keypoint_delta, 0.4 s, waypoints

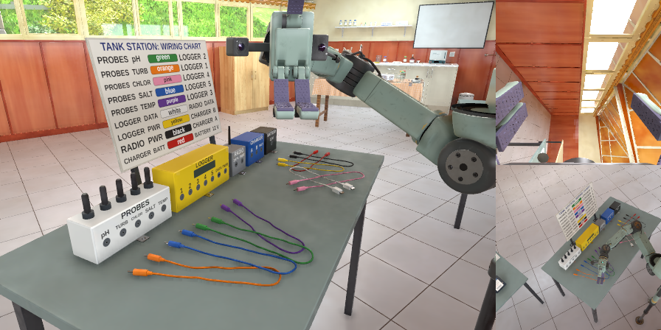R 53 2 351, -2 0 -100, 1 -100 0, 120. Base. Camera 436, 0 34 94, 100 0 0

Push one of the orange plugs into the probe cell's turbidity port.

R464540543497411466276558600
